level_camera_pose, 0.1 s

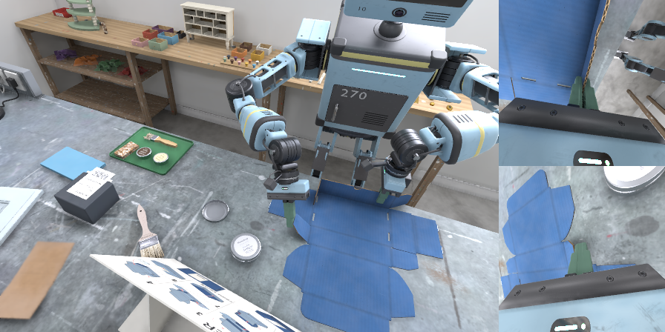R 133 664 471, 12 81 -57, -89 34 30, 0. L 422 658 562, 0 100 1, 31 0 95, 3. Base. Camera 698, 2 69 73, 100 -2 0
R533666368512581443411534530000 L606665390500600501531500595003 B500500500

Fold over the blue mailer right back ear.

R541663368512582444411533530000 L605666390500600500532500595000
